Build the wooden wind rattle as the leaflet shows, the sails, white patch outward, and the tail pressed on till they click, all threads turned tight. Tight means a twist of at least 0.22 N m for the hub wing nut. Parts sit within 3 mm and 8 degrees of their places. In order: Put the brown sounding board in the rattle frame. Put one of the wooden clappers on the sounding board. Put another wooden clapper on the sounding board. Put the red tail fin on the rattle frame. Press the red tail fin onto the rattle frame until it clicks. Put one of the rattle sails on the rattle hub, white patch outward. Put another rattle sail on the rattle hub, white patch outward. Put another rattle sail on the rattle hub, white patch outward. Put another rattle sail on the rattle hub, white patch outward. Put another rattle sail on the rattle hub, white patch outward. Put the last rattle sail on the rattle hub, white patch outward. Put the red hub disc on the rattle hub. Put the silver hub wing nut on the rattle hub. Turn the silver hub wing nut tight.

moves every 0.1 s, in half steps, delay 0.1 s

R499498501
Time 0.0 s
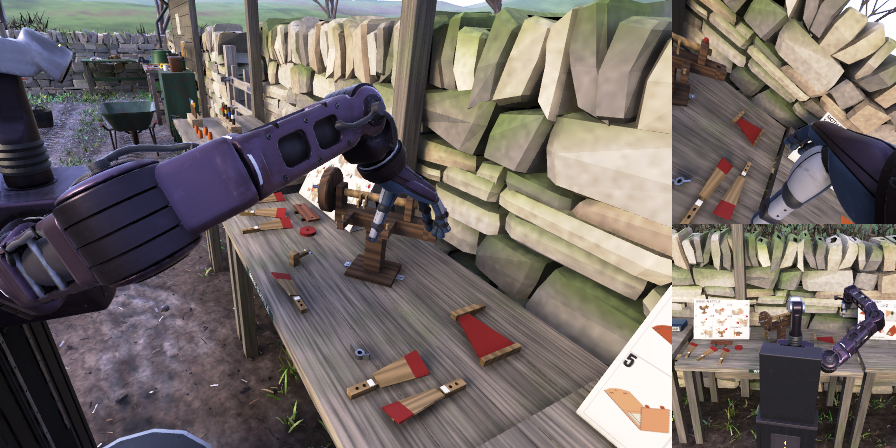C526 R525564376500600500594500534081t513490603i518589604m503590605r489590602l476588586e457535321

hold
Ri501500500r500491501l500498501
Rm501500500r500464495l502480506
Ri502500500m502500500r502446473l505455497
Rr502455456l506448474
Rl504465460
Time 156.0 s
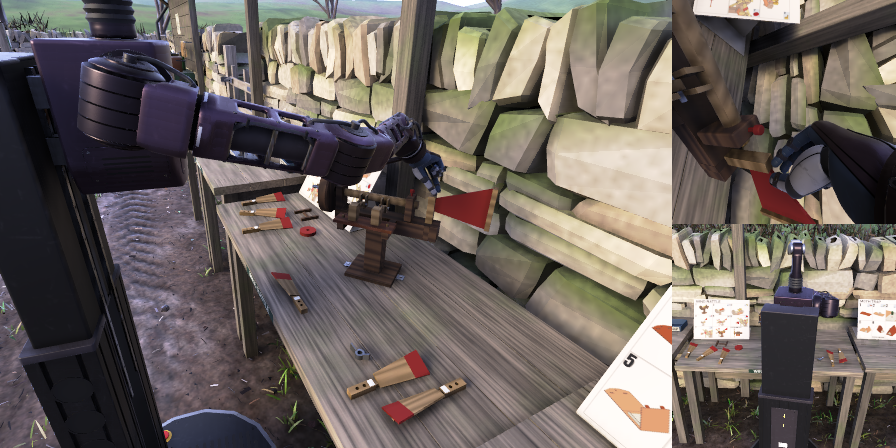C526 R561579470552582476537504593018t512523604i521553606m505554605r492535552l482534547e503538396

R463508413501484513500t501497500i499506499l500500501
R457550397501480516500t501499500i499501500r500500502l500500501
R457564397500480517500l500500501
R453574409498478518500
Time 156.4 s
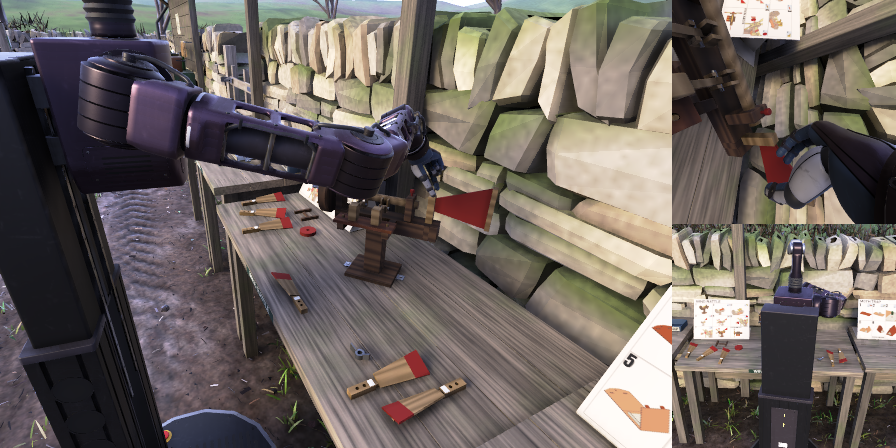C526 R556579456548586481528506596032t512517604i520562605m506562605r492535554l482534548e506541379

R449580418500476520500r500499501
R446588433501474521500l501499501
R446596441501474521500
R447594440501472521500
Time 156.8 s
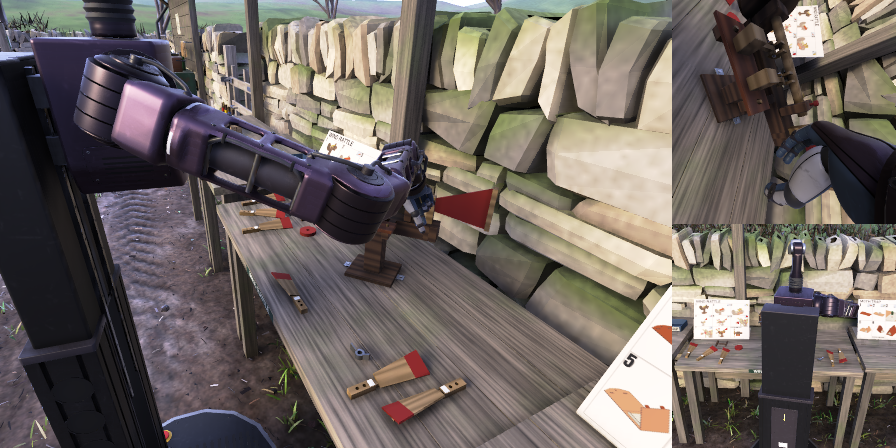C526 R545597438538592488509509599032t513517604i520562605m506562605r492534556l482533549e502549358

R447588431501472521500
R452572416501474521500
R455558402501474521500
R459546392500474520500
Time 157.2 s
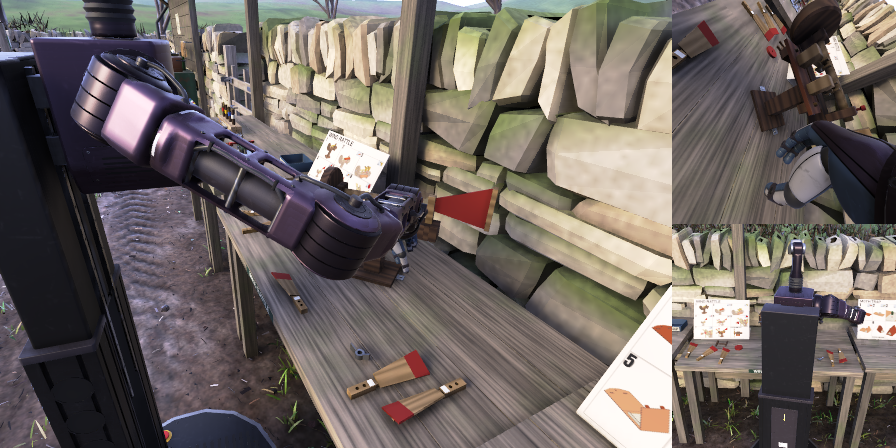C526 R536613424526596495490508599032t513517604i520562605m506562605r492534556l482533550e497553345

R459540389500476520500
R457542392498476518500
R452544396501476518500e466500447
R448548403500478517500e468502456
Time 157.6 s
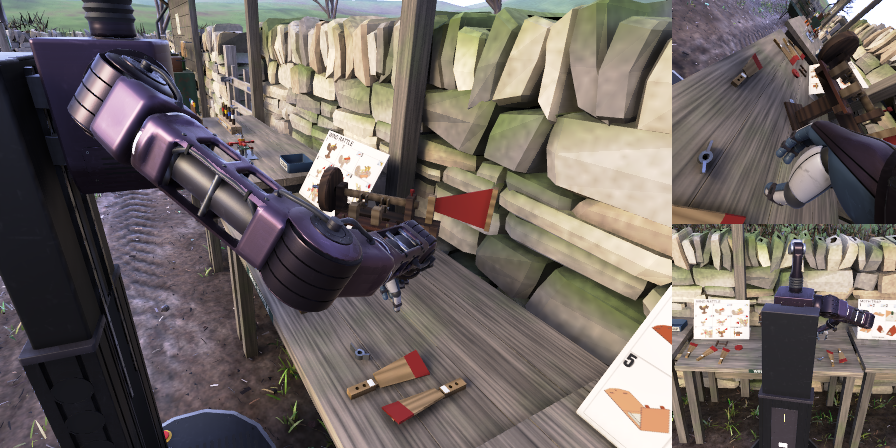C526 R528622402514599498473506596032t513517604i520562605m506562605r492534556l482533550e490553333

R446548407500480517500e470504463
R450544420500480514500
R459538434501484513500
R470528457500488508500
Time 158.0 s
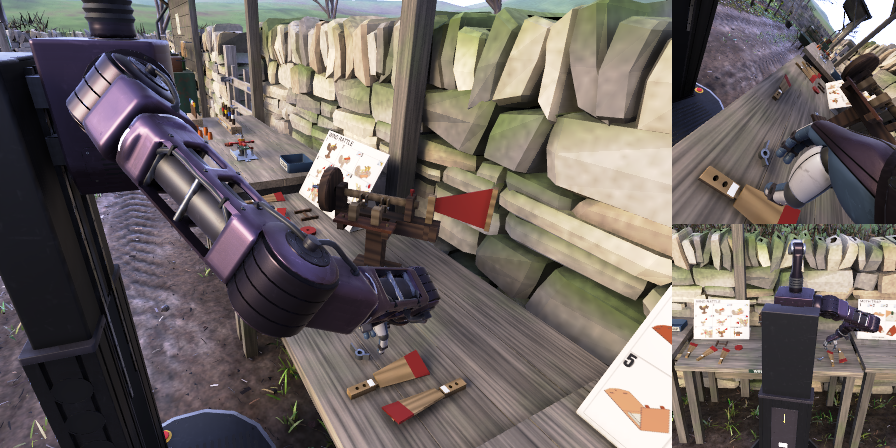C526 R519630386505600500461502592032t513517604i520562605m506562605r492534556l482533550e485553328

R479518473500492506500
R489508486
R493504493499498501500
R497502497
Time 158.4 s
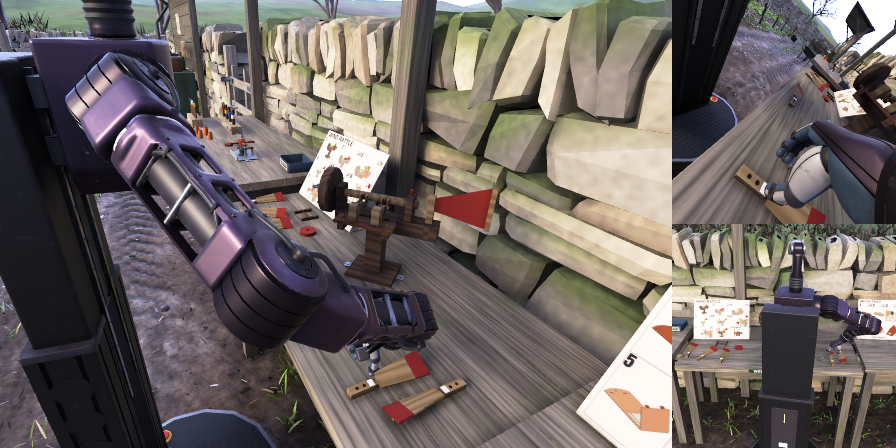C526 R514634379501600501455500589032t513517604i520562605m506562605r492534556l482533550e483555326

R499502499499500501500
hold
hold
hold
